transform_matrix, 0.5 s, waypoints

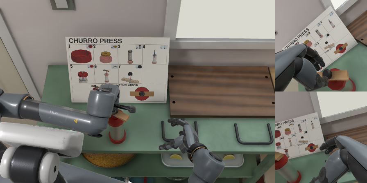R 444 -148 202, 6 76 -65, 100 -9 -1, 88, tips 17 -5 123, 28 99 125, 6 99 125, -13 40 66. L 468 61 250, 0 0 -100, -96 -28 0, 26, tips 16 -26 123, 25 -68 124, 6 -68 124, -13 -40 66. Base. Camera -59 -193 1223, 52 17 -84, 31 -95 0
right matrix: 0.068 0.996 0.064 0.444 0.648 -0.092 0.756 -0.148 0.759 -0.010 -0.651 0.202; gripper: 0.088; thumb: 0.017 -0.005 0.123; index: 0.028 0.099 0.125; middle: 0.006 0.099 0.125; ring: -0.013 0.040 0.066
left matrix: 0.277 -0.961 -0.002 0.468 -0.961 -0.277 -0.005 0.061 0.004 0.003 -1.000 0.250; gripper: 0.026; thumb: 0.016 -0.026 0.123; index: 0.025 -0.068 0.124; middle: 0.006 -0.068 0.124; ring: -0.013 -0.040 0.066
base: 0.000 0.000 0.000

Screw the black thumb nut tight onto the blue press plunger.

right matrix: 0.067 0.996 0.064 0.443 0.648 -0.092 0.756 -0.147 0.759 -0.010 -0.652 0.202; thumb: 0.016 -0.006 0.123; ring: -0.013 0.041 0.065
left matrix: 0.258 -0.966 -0.001 0.467 -0.966 -0.258 -0.002 0.058 0.001 0.001 -1.000 0.238; gripper: 0.018; thumb: 0.016 -0.030 0.123; index: 0.025 -0.065 0.124; middle: 0.006 -0.063 0.124
